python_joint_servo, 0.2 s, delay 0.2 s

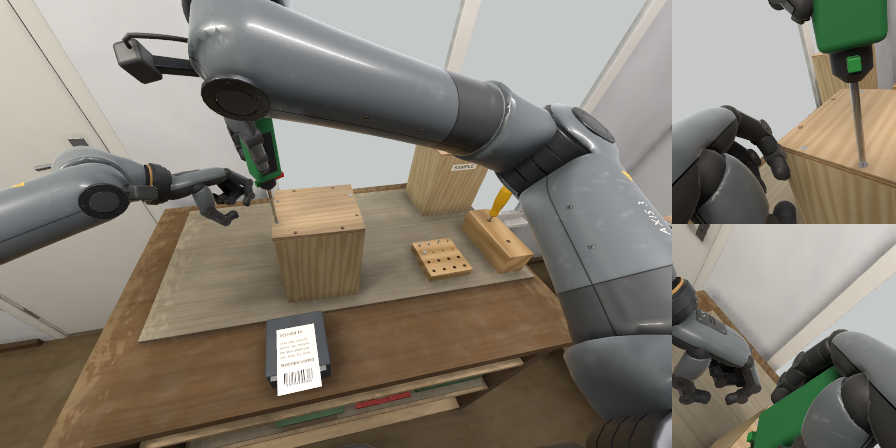R joints 93 41 -51 115 70 -98 71, 492 69 392, 5 -1 -100, 95 31 4, 35, tips 8 20 122, 26 69 124, 6 74 124, -15 76 121. L joints 49 88 -41 127 101 -35 22, 536 125 255, -2 -46 -89, -81 52 -25, 8, tips 17 -30 107, 25 -64 109, 6 -44 75, -13 -40 66. Torso joints 634. Base. Head -8 43. Camera 129 -11 575, 73 -10 -68, -14 -99 0
right.servo_j([1.619, 0.707, -0.897, 2.016, 1.220, -1.717, 1.241])
right.gripper.move(0.035)
right.move_thumb(0.008, 0.020, 0.122)
right.move_index(0.026, 0.069, 0.124)
right.move_middle(0.006, 0.074, 0.124)
right.move_ring(-0.015, 0.076, 0.121)
left.servo_j([0.847, 1.534, -0.717, 2.221, 1.763, -0.616, 0.383])
left.gripper.move(0.008)
left.move_thumb(0.017, -0.030, 0.107)
left.move_index(0.025, -0.064, 0.109)
left.move_middle(0.006, -0.044, 0.075)
left.move_ring(-0.013, -0.040, 0.066)
torso.move(0.634)
base.move(0.000, 0.000, 0.000)
head.move(-0.137, 0.749)

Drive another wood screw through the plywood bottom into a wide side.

right.servo_j([1.677, 0.708, -0.881, 1.978, 1.284, -1.748, 1.248])
right.gripper.move(0.020)
right.move_thumb(0.022, 0.067, 0.102)
right.move_index(0.024, 0.044, 0.115)
right.move_middle(0.006, 0.058, 0.119)
right.move_ring(-0.014, 0.069, 0.120)
left.servo_j([0.847, 1.541, -0.714, 2.229, 1.764, -0.614, 0.387])
left.move_thumb(0.017, -0.029, 0.108)
left.move_index(0.026, -0.064, 0.109)
left.move_middle(0.006, -0.043, 0.074)
